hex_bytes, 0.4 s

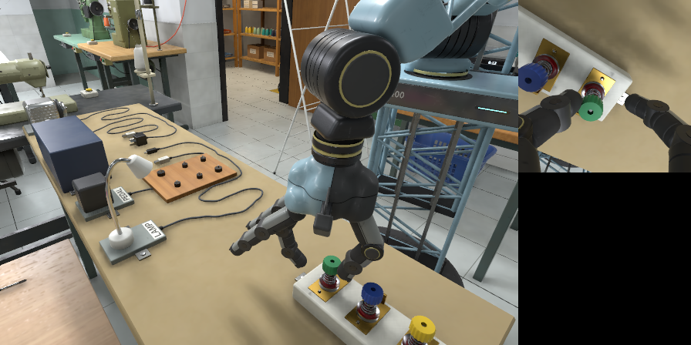R 94 348 350, 0 100 0, -94 0 35, 46, tips 0 -37 176, 30 124 157, 0 32 178, -30 122 160. Camera 438, 0 49 87, 100 0 0

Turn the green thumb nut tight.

85E85C7F6800800800CE78008197FF800800800800800800800800800
